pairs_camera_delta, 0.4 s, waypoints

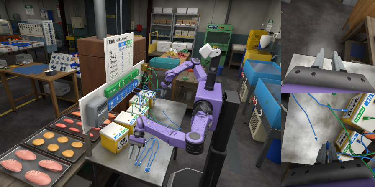R 208 13 1610, -25 85 46, -94 -10 -33, 11. L -46 377 1008, -26 94 -21, -93 -18 32, 28. Base. Camera 929, 3 -90 -43

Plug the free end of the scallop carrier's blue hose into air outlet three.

R: position x=-55 y=-10 z=-72 rotation rx=-18.2 ry=+24.1 rz=+25.6 grip=-11 | L: position x=+0 y=+0 z=+0 | base forward=+0 left=+0 turn_left=+0.0
